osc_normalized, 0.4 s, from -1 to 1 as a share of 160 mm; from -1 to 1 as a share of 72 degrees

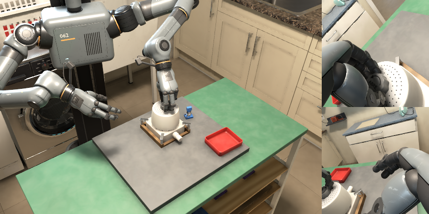R 537 22 223, -16 80 -57, 98 20 1, 88, tips 17 -5 124, 28 99 125, 6 99 125, -13 40 67. L 522 241 160, 0 -1 -100, -100 -2 0, 29, tips 16 -27 123, 26 -72 125, 6 -73 124, -14 -42 56. Camera 1435 -116 945, -73 27 -63, 35 94 0

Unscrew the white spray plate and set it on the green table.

[0.000, -0.001, 0.000, 0.000, 0.000, 0.000, -0.83, 0.000, 0.000, 0.000, 0.000, 0.000, 0.000, 0.000, 0.000, 0.000, 0.000, 0.000, 0.000, 0.012, -0.013, 0.003, -0.006, 0.002, 0.576, 0.69, 0.000, 0.000, 0.000, 0.000, 0.000, 0.000, 0.000, 0.000, 0.000, 0.000, 0.000, 0.000]
